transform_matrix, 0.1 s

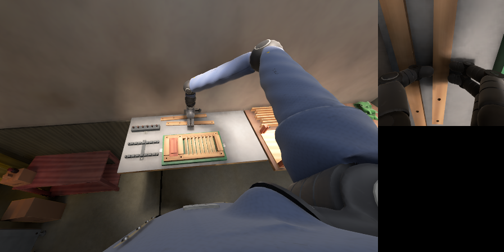R 818 -221 8, 0 0 -100, -97 23 0, 30, tips 0 -27 158, 15 25 160, -15 25 160. Base. Head -15 50. Camera 133 -26 839, 61 -16 -78, -26 -97 0
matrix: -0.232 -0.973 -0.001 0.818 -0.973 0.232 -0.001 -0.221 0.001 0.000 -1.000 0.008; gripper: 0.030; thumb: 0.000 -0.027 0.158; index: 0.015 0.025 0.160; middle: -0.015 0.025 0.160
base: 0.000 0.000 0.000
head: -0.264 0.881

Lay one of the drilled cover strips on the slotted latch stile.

matrix: -0.232 -0.973 0.000 0.819 -0.973 0.232 -0.001 -0.221 0.001 0.000 -1.000 0.012; gripper: 0.014; thumb: 0.000 -0.017 0.154; index: 0.015 0.017 0.157; middle: -0.015 0.018 0.157
